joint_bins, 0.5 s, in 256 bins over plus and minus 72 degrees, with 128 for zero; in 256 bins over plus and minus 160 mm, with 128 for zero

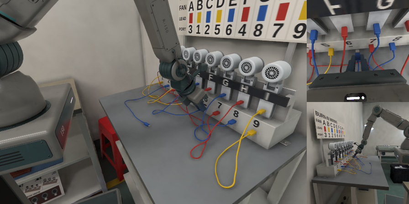R joints 8 48 4 113 -20 -17 5, 643 -14 855, 58 10 -81, 16 -99 0, 15. Torso joints 582. Camera 310 -468 1173, 26 85 -46, 94 -32 -7

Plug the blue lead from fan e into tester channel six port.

123 129 126 128 132 128 128 0 128
